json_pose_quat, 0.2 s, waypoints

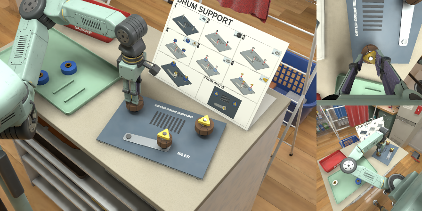R 556 -168 85, 0 0 -100, -96 -28 0, 32. Base. Camera -75 -801 980, 52 44 -73, 65 -76 0
{"arm": {"position": [0.556, -0.168, 0.085], "rotation": [0.001, -0.802, 0.598, 0.001], "gripper": 0.032}, "base": [0.000, 0.000, 0.000]}

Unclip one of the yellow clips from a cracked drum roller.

{"arm": {"position": [0.555, -0.168, 0.087], "gripper": 0.023}}
